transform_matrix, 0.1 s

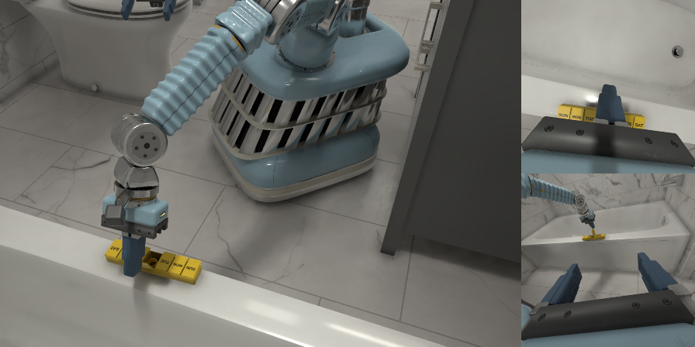R 435 7 244, 47 84 -27, 87 -50 -2, 94. L 639 605 73, 29 32 -90, 74 -67 0, 0. Camera 636 1120 712, -31 -67 -68, -91 42 0
right matrix: 0.155 0.867 0.474 0.435 0.228 -0.498 0.836 0.007 0.961 -0.022 -0.275 0.244; gripper: 0.094
left matrix: 0.604 0.742 0.290 0.639 0.669 -0.670 0.322 0.605 0.434 0.000 -0.901 0.073; gripper: 0.000

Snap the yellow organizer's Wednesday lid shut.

right matrix: 0.154 0.867 0.475 0.435 0.226 -0.498 0.837 0.006 0.962 -0.022 -0.273 0.244
left matrix: 0.603 0.741 0.295 0.634 0.666 -0.671 0.325 0.599 0.439 0.000 -0.898 0.066
